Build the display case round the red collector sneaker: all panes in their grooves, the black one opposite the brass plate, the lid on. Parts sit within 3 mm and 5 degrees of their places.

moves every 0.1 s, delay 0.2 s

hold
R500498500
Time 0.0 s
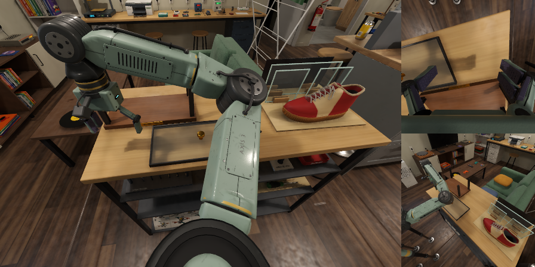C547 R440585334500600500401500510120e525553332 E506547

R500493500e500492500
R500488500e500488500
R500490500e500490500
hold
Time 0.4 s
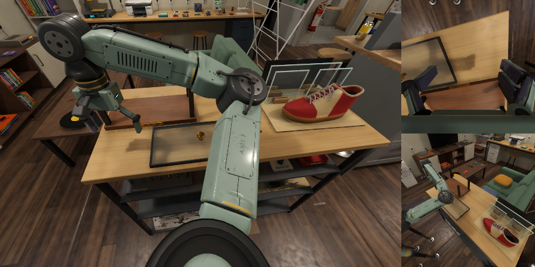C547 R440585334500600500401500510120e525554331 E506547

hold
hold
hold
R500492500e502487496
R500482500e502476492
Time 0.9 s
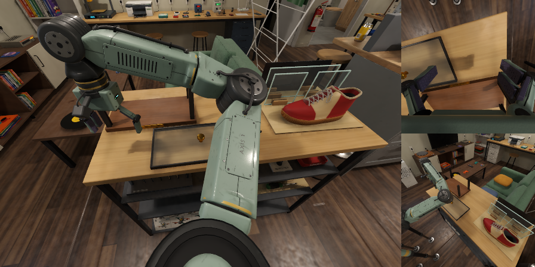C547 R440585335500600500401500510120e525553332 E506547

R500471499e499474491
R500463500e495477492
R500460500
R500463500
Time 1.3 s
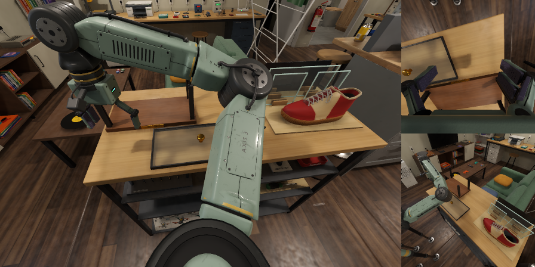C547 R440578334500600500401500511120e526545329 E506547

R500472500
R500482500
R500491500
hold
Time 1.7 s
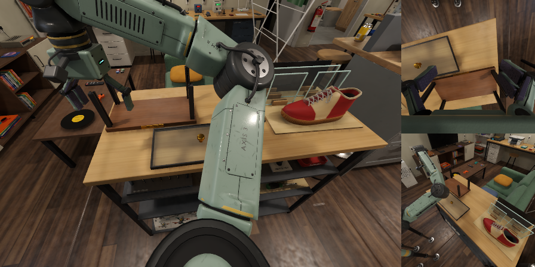C547 R440562335500600500401500511120e522538327 E506547

hold
hold
B504499500
B516495498
B531490496
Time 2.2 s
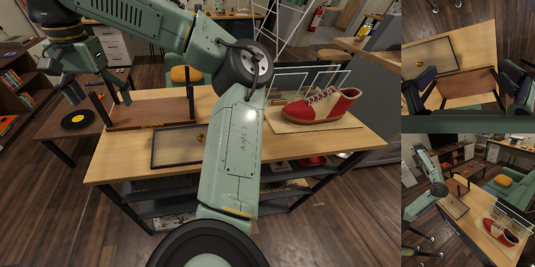C547 R440560335500600500401500510120e522537326 E506547

B544486495
B548485494
B544486495
B534489496
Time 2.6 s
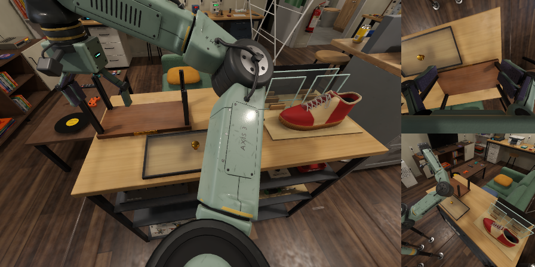C547 R440560335500600500401500510120e523537329 E506547

B518494498
hold
hold
hold
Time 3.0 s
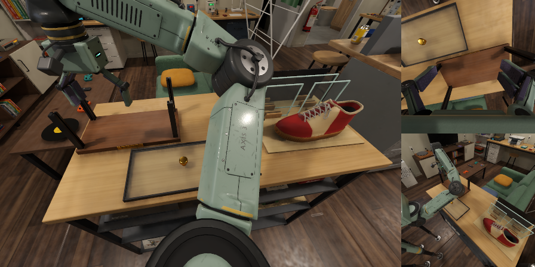C547 R440560334500600499401500511120e521537326 E506547

hold
hold
hold
R502500500
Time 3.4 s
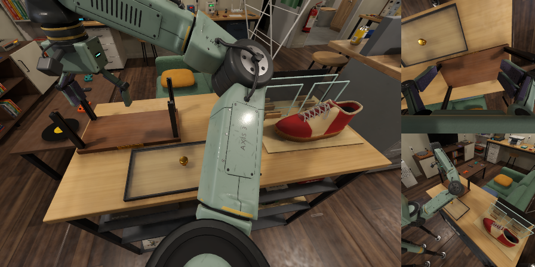C547 R440560334500600500401500510120e522537326 E506547

R511500502500503500500
R523500504499506500500
R538500505499509500500
R548500507499511500500
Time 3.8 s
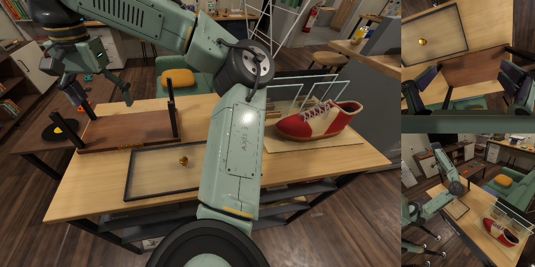C547 R442560335500600500401500512120e523537326 E506547

R553500508498512500500e548499479
R552500508498512500497e548494472
R553500508498512500500e544498472
R554500508498512500496
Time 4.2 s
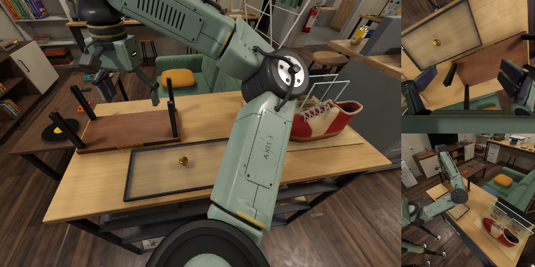C547 R460560337499600498404500527120e540539320 E506547

R553500508498512500500e537501471
R552500508498512500500e535495465
R552499507498512500500e530500469
R553500508499513500500e527504472
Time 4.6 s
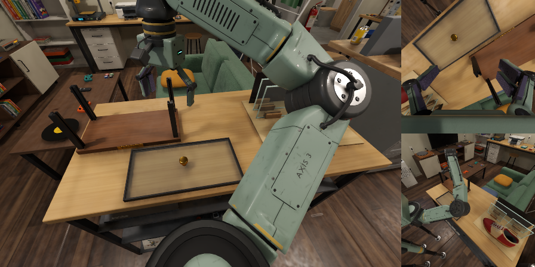C547 R481560340498600496409500542116e558539308 E506547

R552501508499513500500e524496466
R553500508499512501497e521495466
R553499508499512501507e518502473
R553500508499512500500e515504478
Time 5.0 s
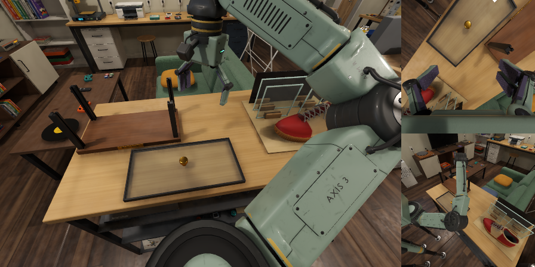C547 R506560344495600495420500560116e570539294 E506547

R552501508498512500500e511495473
R552500508499513501500e508493475
R552500508499512500500e507499482
R553500508499512500497e507503488
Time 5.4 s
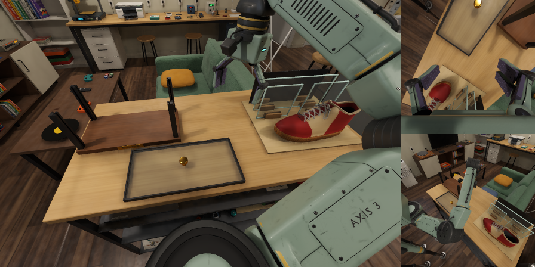C547 R529560347492599493432500574113e577539282 E506547

R553501509499513501500e506504491
R553500508500513501496e504502492
R553500508500512500500e500497494
R553500508500512500500e498494497
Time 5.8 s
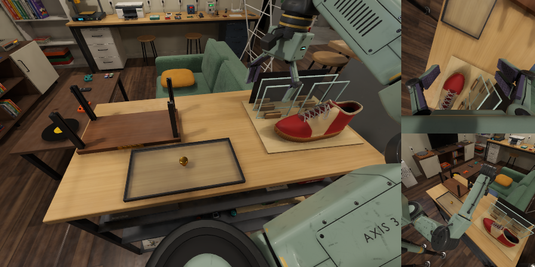C547 R552560351489599493447500585110e580539276 E506547

R552500509500512500500e497494501
R551500509500512501500e495494506
R553501509500512501500e493494511
R552503509500512500503e491495516
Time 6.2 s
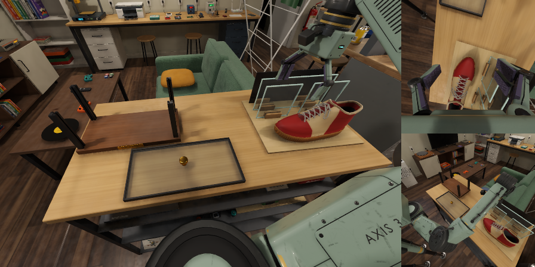C547 R575560354486599495463500593109e580538275 E506547

R549506509500512500500e490498521
R544510508500511500496e490502523
R530514506500507500500e495505515
R515515504500503499500e501506505
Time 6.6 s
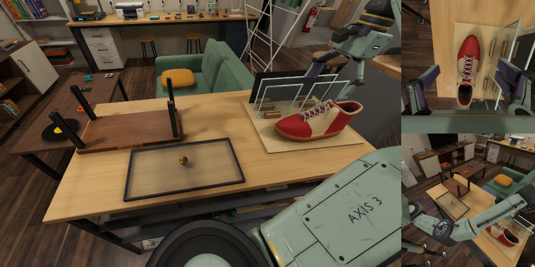C547 R597562357483598497481500598112e576536282 E506547

R505510503
hold
hold
R500500500
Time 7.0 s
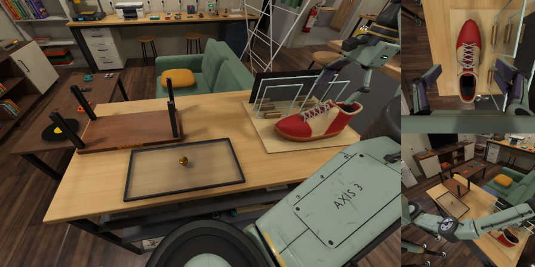C547 R606567358482598498488500599106e575539286 E506547

hold
hold
R499512500500501500503
R499525500500501500495
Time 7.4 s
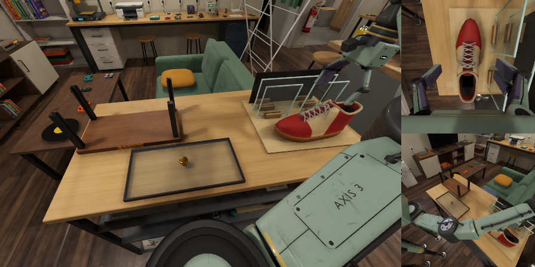C547 R606567359483599498488500599106e575539286 E506547

R500537500
R500543500501500500492
R500544500e514517487
R500539500e510514490
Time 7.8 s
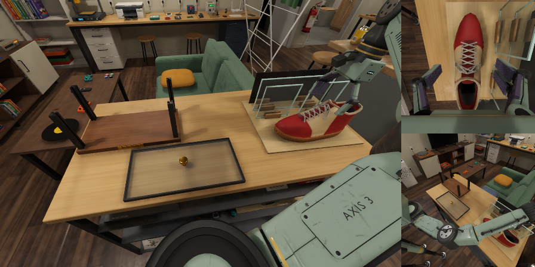C547 R606579359483599498489500599106e580543282 E506547

R500529500e507511494
R500520500
R500510500
hold
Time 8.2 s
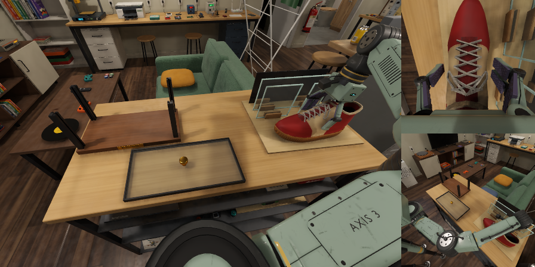C547 R606594359483599498489500599098e584550277 E506547

hold
R500499500500500500460
R500500500500500500460
R500500500500500500460
R500500500500500500460
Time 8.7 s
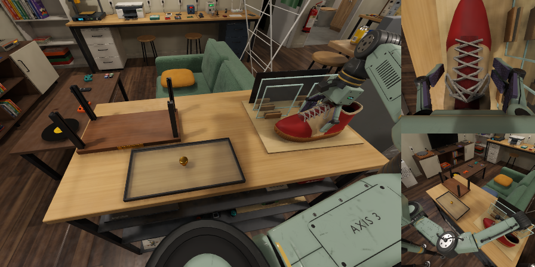C547 R606596359483599498489500599097e585551276 E506547

R501500500499500500460
R500500500499500500490
R500501500500500500490
R500502500500500500490
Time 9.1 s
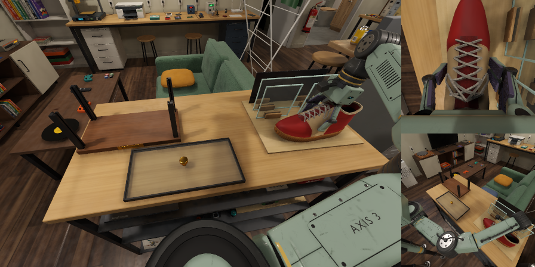C547 R606596359483599498489500599082e585551277 E506547

R500502500500500500490
R500502500500500500490
R500502500500500500490
R500503500500500500490
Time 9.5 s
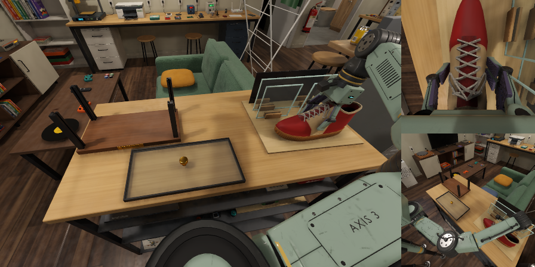C547 R606595359483599498489500599073e585551277 E506547

R500503500500500500490
R500503500500500500490
R500503500500500500490
R500504500500500500490
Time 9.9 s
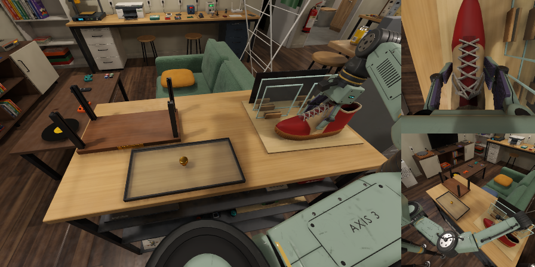C547 R606595359483598498489500599064e585551277 E506547

R500504500500500500490
R500502500499500500490
R499493500499500500490
R497480500500500500490
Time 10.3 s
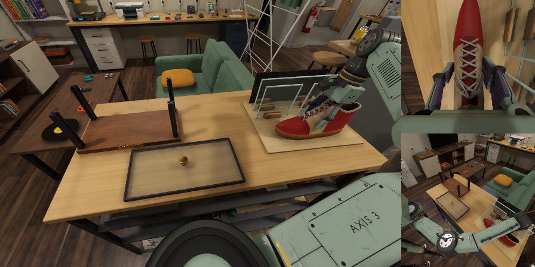C547 R606595359483598499489499599058e585551277 E506547

R489463499501500500490
R478456497e492476497
R465461497e493475492
R456471497500499500500e495479489
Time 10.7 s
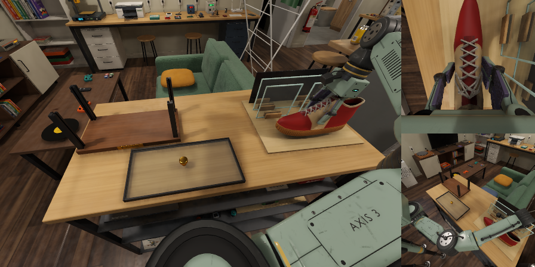C547 R604587358482598498489500599056e583548277 E506547

R451477497
R450479496
R449479496
R448479496
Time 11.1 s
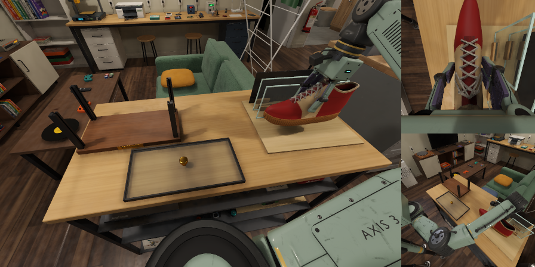C547 R589575358483599499488499599055e581539273 E506547

R450479496e496493501
R450479496
R449479496500499501500e496498508
R449480496e495499512
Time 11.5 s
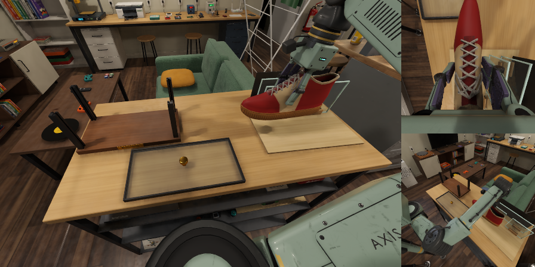C547 R565566356483599499488499599055e579534271 E506547

R450480497
R448479497e490494516
R450479496501499500500e491497518
R453481496e489494516
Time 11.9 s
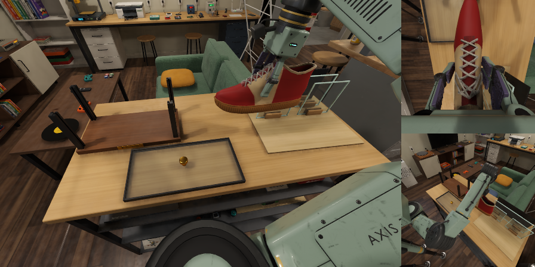C547 R546559354483598499487499599055e577532275 E506547

R463485497
R475489498e492497511
R488494500e497502508
hold
